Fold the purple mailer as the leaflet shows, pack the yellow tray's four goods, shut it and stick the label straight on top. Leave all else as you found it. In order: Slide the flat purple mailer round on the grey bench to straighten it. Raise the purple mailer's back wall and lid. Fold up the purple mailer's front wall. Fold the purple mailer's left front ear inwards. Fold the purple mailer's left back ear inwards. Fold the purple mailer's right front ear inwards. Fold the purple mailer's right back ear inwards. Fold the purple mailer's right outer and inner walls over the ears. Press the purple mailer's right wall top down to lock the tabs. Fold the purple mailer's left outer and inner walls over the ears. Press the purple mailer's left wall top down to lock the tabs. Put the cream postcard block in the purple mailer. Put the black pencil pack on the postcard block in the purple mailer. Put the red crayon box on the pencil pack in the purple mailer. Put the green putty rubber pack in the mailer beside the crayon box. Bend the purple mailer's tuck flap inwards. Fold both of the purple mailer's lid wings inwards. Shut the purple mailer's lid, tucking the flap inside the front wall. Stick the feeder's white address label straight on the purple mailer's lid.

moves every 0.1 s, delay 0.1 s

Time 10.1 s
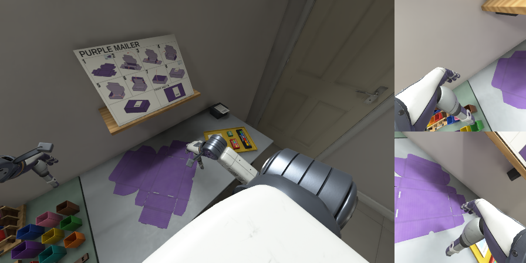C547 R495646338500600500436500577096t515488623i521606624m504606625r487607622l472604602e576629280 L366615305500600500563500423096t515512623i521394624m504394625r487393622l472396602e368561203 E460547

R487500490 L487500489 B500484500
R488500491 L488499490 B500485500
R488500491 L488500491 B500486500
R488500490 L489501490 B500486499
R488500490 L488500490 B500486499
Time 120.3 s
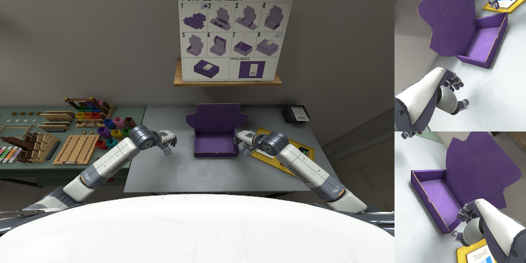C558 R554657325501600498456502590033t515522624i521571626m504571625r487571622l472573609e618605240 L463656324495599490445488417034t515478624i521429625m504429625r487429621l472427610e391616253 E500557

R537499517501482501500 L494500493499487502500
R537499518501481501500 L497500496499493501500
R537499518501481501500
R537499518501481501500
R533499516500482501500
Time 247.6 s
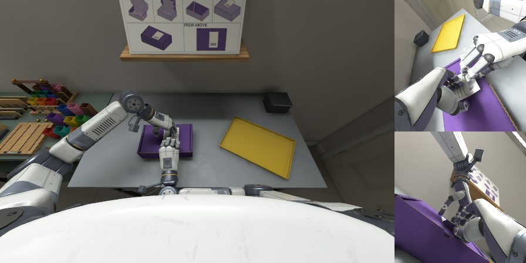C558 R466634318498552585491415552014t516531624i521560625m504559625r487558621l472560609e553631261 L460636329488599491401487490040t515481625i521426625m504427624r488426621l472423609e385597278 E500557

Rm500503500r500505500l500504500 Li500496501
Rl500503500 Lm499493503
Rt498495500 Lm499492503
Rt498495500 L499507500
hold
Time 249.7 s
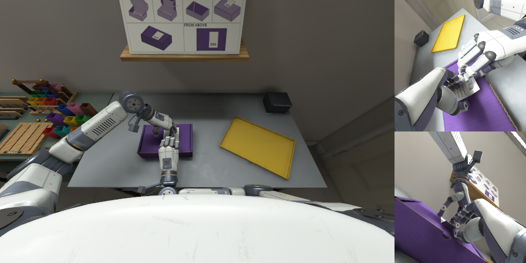C558 R466633317498552585491415552020t515529625i521564626m504564625r488565621l473567609e553631261 L460636329488599491401487490041t515481625i521425626m504427625r488426621l472423609e385597278 E500557

Lm500486504
R500501502
R499501503
hold
hold
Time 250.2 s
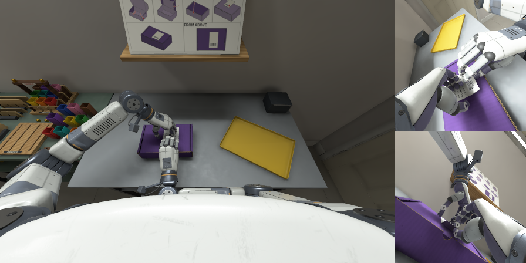C558 R466633317498552585491415552020t515529625i521564626m504564625r488565621l473567609e553631261 L460636329488599491401487490041t515481625i521426626m504427625r488426621l472423609e385597278 E500557

Lm499485504
hold
R500500498
R501500493
R502500487 Lm499484504
R503500484
R505499483
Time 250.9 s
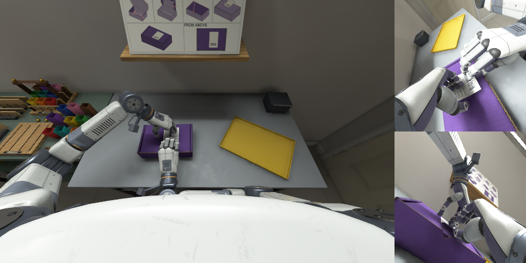C558 R466633314498552585491415552020t515529625i521564626m504564625r488565621l473567609e553631260 L460636329488599491401487490041t515481625i521426626m504426625r488426621l472423609e385597278 E500557

R507499483
R510499487e510501496 L500503499
R514497496 L500495496m499484504
R520495503 L501491488
R527492505 L501493478
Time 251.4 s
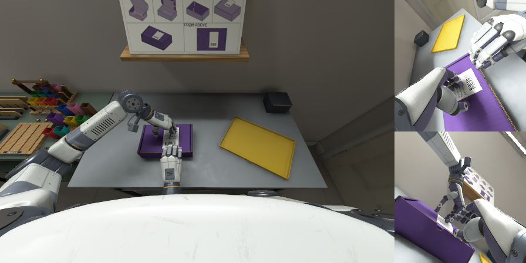C558 R471632307498553585491415552020t515529625i521564626m504564625r488565621l473567609e558632256 L460634328487599491401486490045t515481625i521426626m503418628r488426621l472423609e385596278 E500557

R532490505 L501497474m501508498
R535489505e535493505 L500503479m501513497
R534490506e534491506 L500509488m501512497
R532491507 L500513495m500507498
R527493506 L501511498
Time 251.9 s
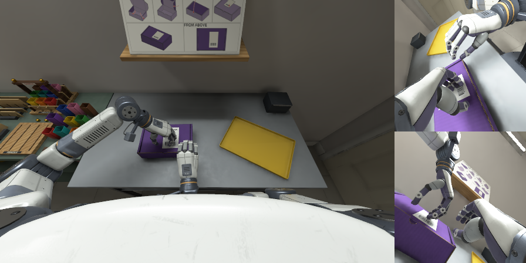C558 R487627309498553585491415552020t515529625i521564626m504564625r488565621l473567609e574629258 L460634318486599490402485490043t515481625i521426626m504423626r488426621l472423609e381596273 E500557

R520495503 L500506499m500501500
R514496503 L498500499
R510495505 L498489499
R510494508 L493480501
R512493509 L485478503
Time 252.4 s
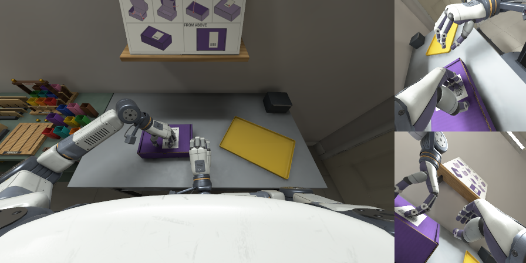C558 R497624312498553585491415552020t515529625i521564626m504564625r488565621l473567609e584626258 L460635317487599490401486490041t515481625i521426626m504426625r488426621l472423609e380596272 E500557

R515491510 L472481504
R517489512e517490509 L460484505
R518489514 L453487506
R519489515 L451488506
R519488514 L451487506
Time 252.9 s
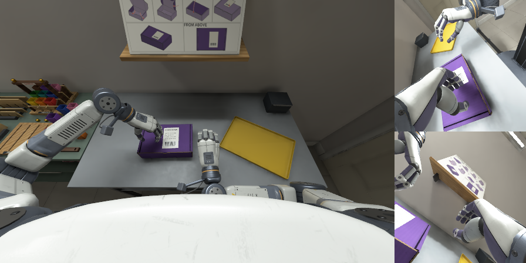C558 R505619317498553585491415552020t515529625i521564626m504564625r488565621l473567609e592621261 L444625320487599490402486490041t515481625i521426626m504426625r488426621l472423609e372586267 E500557

R520488514 L451487506
R519489514 L452487506
R518489514 L451487506
R516490512e516485506 L452487506
R514491510e514487505 L454488506
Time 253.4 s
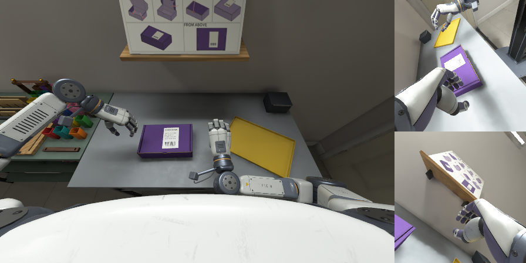C558 R515613325498553585491415552020t515529625i521564626m504564625r488565621l473567609e602615263 L419618323487599490401486490041t515481625i521426626m504426625r488426621l472423609e364574257 E500557

R512493509 L460490505
R509495507 L469492504
R506497504 L481495502
L492498501
hold
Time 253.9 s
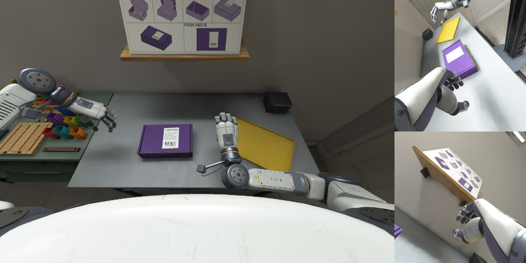C558 R521609329498553585491415552020t515529625i521564626m504564625r488565621l473567609e607610264 L400613325487599490401486490041t515481625i521426626m504426625r488426621l472423609e361568254 E500557

R500500500 L500500500
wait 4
R500500499
hold
hold
hold
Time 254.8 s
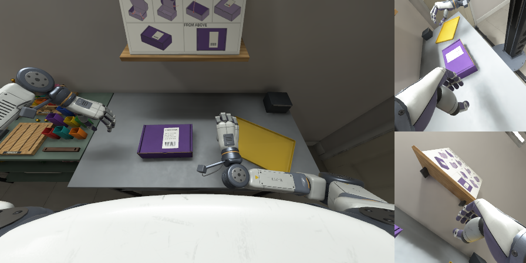C558 R521609329498553585491415552020t515529625i521564626m504564625r488565621l473567609e607610264 L400613325486599490402485490041t515481625i521426626m504426625r488426621l472423609e361568254 E500557

hold
hold
hold
hold
hold
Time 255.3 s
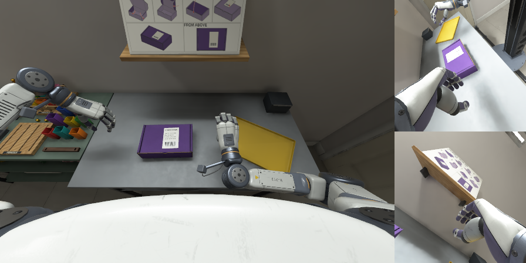C558 R521609329498553585491415552020t515529625i521564626m504564625r488565621l473567609e607610264 L400613325486599490402485490041t515481625i521426626m504426625r488426621l472423609e361568254 E500557

hold
hold
hold
hold
hold
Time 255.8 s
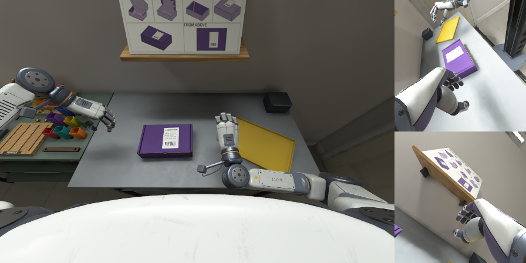C558 R521609329498553585491415552020t515529625i521564626m504564625r488565621l473567609e607610264 L400613325486599490402485490041t515481625i521426626m504426625r488426621l472423609e361568254 E500557

done
